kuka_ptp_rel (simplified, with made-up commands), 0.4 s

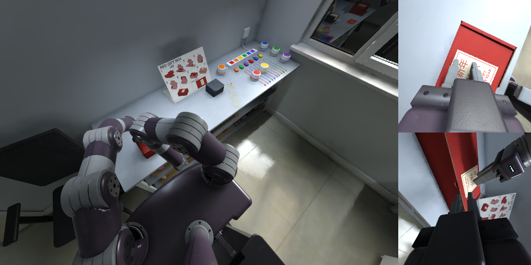R joints -30 44 57 104 28 -82 -77, 408 -111 115, 87 -5 -50, 50 -3 87, 16. L joints -23 64 24 51 51 33 -98, 547 -119 101, 10 -50 -86, -98 -19 0, 29. Torso joints 794. Base. Camera -8 -42 874, 39 -32 -86, -63 -78 0

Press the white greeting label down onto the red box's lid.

R: PTP_REL {A1 6.40, A2 -9.84, A3 -0.81, A4 11.19, A5 -6.60, A6 3.75, A7 -1.98}
R: GRIP(40.3)
L: PTP_REL {A1 -0.30, A2 -2.02, A3 0.61, A4 1.51, A5 -0.04, A6 -0.27, A7 0.19}
L: GRIP(29.9)
